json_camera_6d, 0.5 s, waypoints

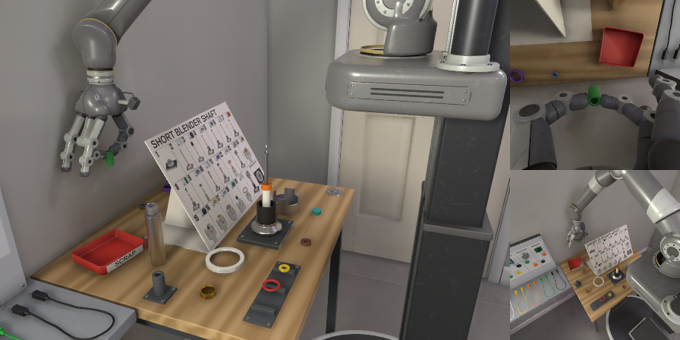R -357 -34 986, -4 95 32, -46 27 -85, 15, tips 0 -21 157, 30 95 176, 0 17 160, -30 95 176. Base. Camera 1326, -1 -93 -38
{"arm": {"position": [-0.357, -0.034, 0.986], "rotation": [0.886, 0.180, -0.427, -0.461, 0.269, -0.845], "gripper": 0.015, "thumb": [0.000, -0.021, 0.157], "index": [0.030, 0.095, 0.176], "middle": [0.000, 0.017, 0.160], "ring": [-0.030, 0.095, 0.176]}, "base": [0.000, 0.000, 0.000]}

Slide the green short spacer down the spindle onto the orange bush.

{"arm": {"position": [-0.351, -0.132, 0.948], "rotation": [0.887, 0.176, -0.428, -0.461, 0.271, -0.845], "gripper": 0.000, "thumb": [0.000, -0.017, 0.155], "index": [0.030, 0.096, 0.176], "middle": [0.000, 0.010, 0.156], "ring": [-0.030, 0.095, 0.176]}, "base": [0.000, 0.000, 0.000]}
